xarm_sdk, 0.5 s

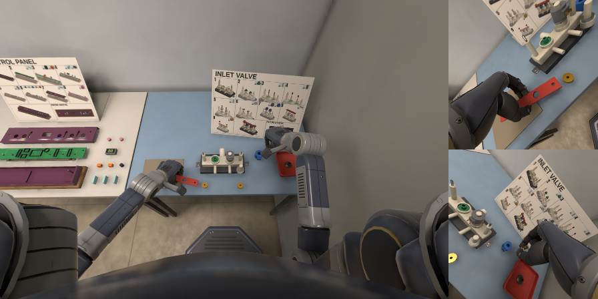R 450 -173 164, 0 0 -100, 95 30 0, 0, tips 15 39 124, 16 58 125, 7 45 65, -10 42 57, -22 41 52. L 373 197 50, 0 0 -100, -97 25 0, 22, tips 14 -26 124, 24 -63 125, 5 -63 125, -10 -43 56, -22 -42 51. Base. Head 0 62. Camera 97 1 818, 47 0 -88, 0 -100 0
right.set_servo_cartesian([449.8, -173.4, 164.5, -179.9, 0.0, 107.7])
right.set_gripper_position(0)
right.move_thumb(14.9, 38.5, 124.1)
right.move_index(15.9, 58.1, 124.9)
right.move_middle(6.7, 45.0, 64.6)
right.move_ring(-10.4, 42.4, 57.1)
right.move_little(-21.8, 41.3, 51.7)
left.set_servo_cartesian([373.0, 196.8, 50.4, -180.0, 0.1, -104.4])
left.set_gripper_position(198)
left.move_thumb(14.3, -26.0, 124.3)
left.move_index(23.6, -63.4, 125.3)
left.move_middle(5.1, -63.4, 124.8)
left.move_ring(-9.9, -43.1, 55.7)
left.move_little(-21.9, -41.8, 50.7)
base.move(0.0, 0.0, 0.0)
head.move(0.0, 61.9)

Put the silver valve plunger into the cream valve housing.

right.set_servo_cartesian([451.6, -50.4, 164.2, -180.0, -0.2, 107.7])
right.set_gripper_position(4)
right.move_thumb(15.3, 44.0, 122.6)
right.move_index(16.7, 52.6, 123.2)
right.move_middle(6.6, 44.5, 64.7)
right.move_ring(-10.6, 42.6, 57.1)
right.move_little(-21.3, 40.8, 51.9)
left.set_servo_cartesian([373.0, 196.6, 51.0, -180.0, 0.1, -104.4])
left.set_gripper_position(67)
left.move_thumb(15.9, -50.9, 116.3)
left.move_index(21.9, -52.4, 121.4)
left.move_middle(5.0, -51.1, 119.6)
left.move_ring(-10.0, -42.5, 56.0)
left.move_little(-21.5, -41.8, 50.7)
base.move(-0.1, 0.2, 0.0)
head.move(-0.2, 61.9)
